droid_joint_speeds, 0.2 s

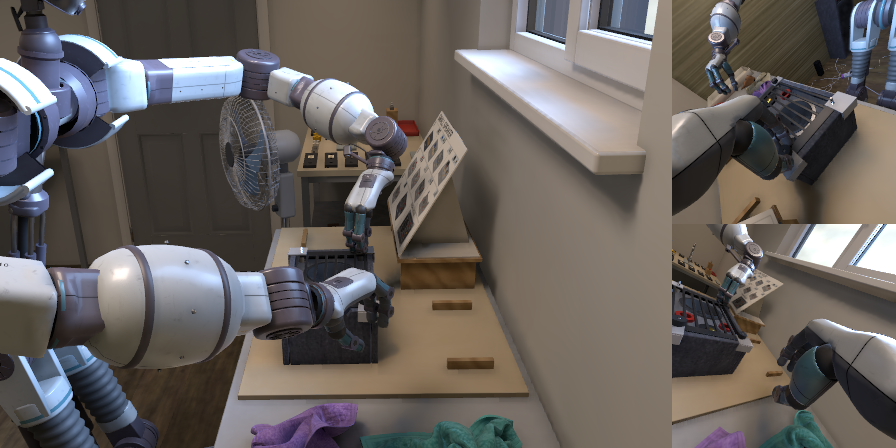R joints 88 76 -99 113 129 -11 -54, 632 -267 1036, 32 35 -88, 59 66 47, 36, tips 21 29 153, 34 86 155, 9 86 154. L joints 98 48 -103 91 128 -64 -82, 634 165 1007, 0 -3 -100, 37 93 -3, 15, tips 22 -41 153, 34 -77 155, 9 -74 155. Torso joints 551. Base. Camera 607 -1193 1588, -2 93 -37, 100 1 -3

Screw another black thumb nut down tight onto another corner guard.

[0.01, 0.00, -0.02, 0.01, -0.02, 0.01, 0.01, 0.69, 0.000, 0.000, 0.000, 0.000, 0.000, 0.000, 0.000, 0.000, 0.000, -0.04, -0.52, 0.05, -0.57, 0.01, -1.33, -1.61, 1.00, 0.000, 0.000, 0.000, 0.000, 0.000, 0.000, 0.000, 0.000, 0.000, 0.003, 0.000, 0.000, 0.00]
